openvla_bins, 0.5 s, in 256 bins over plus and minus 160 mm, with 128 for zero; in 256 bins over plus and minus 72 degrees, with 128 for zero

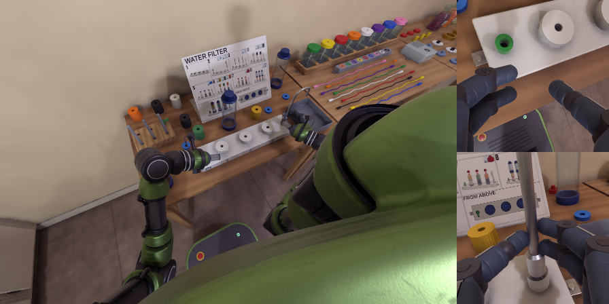R 268 -169 780, -28 -75 61, 96 -22 17, 7, tips 0 -12 146, 12 12 147, -12 12 147. L -80 24 640, 17 1 99, 98 -11 -17, 30, tips 0 24 145, 12 -23 147, -12 -23 147. Base. Camera 695, 0 -50 -86

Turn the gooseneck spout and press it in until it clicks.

128 117 112 127 130 130 0 128 136 123 128 122 124 128 122 124 128 128 128 128 128 128 60 128 128 128 128 128 128 128 128 128 128 128 128
